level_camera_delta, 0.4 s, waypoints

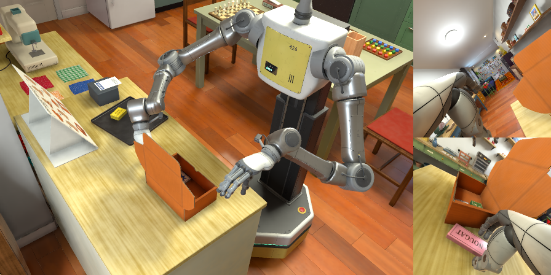R -186 1074 1023, 7 100 -6, 21 -7 -97, 48, tips 13 19 134, 26 83 135, 7 83 135, -11 43 72. L 111 854 711, -46 79 -41, 59 61 52, 104, tips 9 10 133, 24 -110 136, 7 -112 135, -11 -113 131. Camera 1096, 3 67 74, 100 -4 0

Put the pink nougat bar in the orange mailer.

R500505501500500500484t501507500i500491500m500490500r500500500 L500500500t500499500i500498499m500499501r500500500
